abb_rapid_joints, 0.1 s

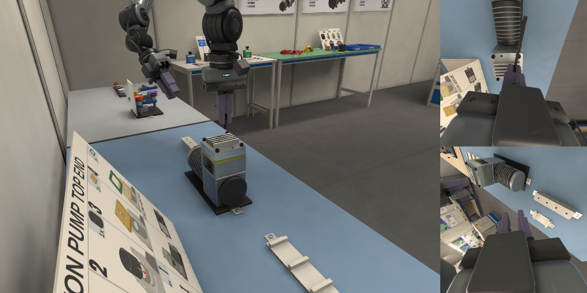R joints 53 86 -93 115 -36 24 115, 299 -293 227, 0 71 -70, 0 -70 -71, 20. L joints 82 6 -108 99 -72 -11 57, 365 -18 215, 0 0 -100, -82 57 0, 4. Torso joints 655. Base. Camera 854 408 434, -67 -61 -42, -66 75 -3
T_ROB_R: MoveAbsJ [53.4,85.8,-93.0,115.0,-36.0,23.6,114.6], vmax, fine, tool0;
T_ROB_R: g_MoveTo 19.6;
T_ROB_L: MoveAbsJ [81.9,6.1,-108.1,98.8,-72.3,-10.9,57.3], vmax, fine, tool0;
T_ROB_L: g_MoveTo 4.4;
Set_torso [655.3];
Set_base [0.0,0.0,0.0];

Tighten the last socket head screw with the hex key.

T_ROB_L: MoveAbsJ [82.7,4.8,-109.4,100.2,-71.4,-10.7,87.4], vmax, fine, tool0;
T_ROB_L: g_MoveTo 0.0;
